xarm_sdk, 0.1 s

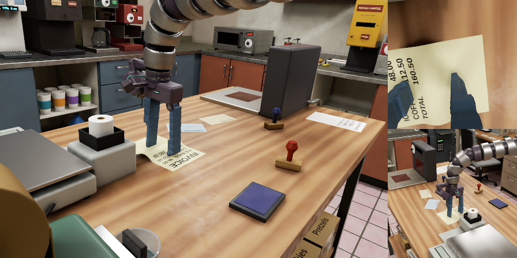R 657 -365 13, 7 -1 -100, 97 -23 7, 67. Camera 267 313 361, 34 -87 -36, -92 -39 7
arm.set_servo_cartesian([656.8, -365.4, 12.9, 176.2, -0.3, 76.4])
arm.set_gripper_position(490)

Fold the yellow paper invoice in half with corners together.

arm.set_servo_cartesian([656.9, -366.4, 6.0, 175.5, -0.1, 76.5])
arm.set_gripper_position(427)
